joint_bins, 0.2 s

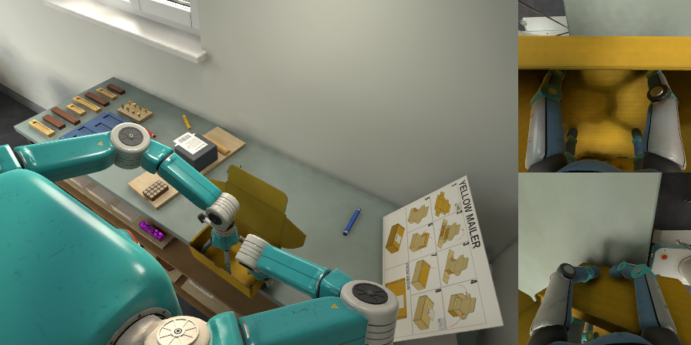R joints 65 55 -92 123 -138 70 141, 398 -217 829, 35 -2 -94, -63 73 -25, 28, tips 0 -18 120, 18 0 120, 0 23 121, -20 0 120. L joints 85 3 -98 71 88 -65 -51, 383 -73 812, 0 0 -100, 73 69 0, 126, tips 0 73 123, 73 0 123, 0 -73 123, -73 0 123. Torso joints 475. Base. Camera -2 -419 1699, 59 37 -72, 56 -83 3

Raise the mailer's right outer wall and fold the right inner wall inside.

128 128 128 128 128 128 128 19 128 129 128 127 128 127 128 126 127 129 128 127 128 128 128 128 128 128 128 236 128 128 128 128 128 128 128 128 128 128 128 128 128 128 128 128
